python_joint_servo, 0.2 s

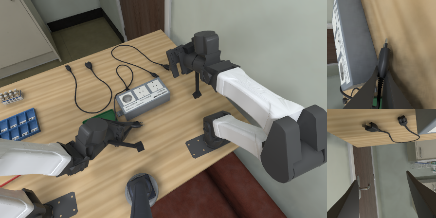R joints -2 -45 153 6 82 -9, 349 -296 129, 90 10 -42, -15 98 -9, 75. L joints 65 2 158 -37 107 101, 230 -41 25, 60 -59 -54, -38 37 -84, 12. Camera -97 -28 631, 48 -22 -85, -41 -91 0
right.servo_j([-0.041, -0.778, 2.677, 0.105, 1.434, -0.160])
right.gripper.move(0.075)
left.servo_j([1.130, 0.042, 2.761, -0.638, 1.867, 1.767])
left.gripper.move(0.012)

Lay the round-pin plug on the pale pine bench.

left.servo_j([1.131, 0.044, 2.761, -0.644, 1.868, 1.770])
left.gripper.move(0.002)
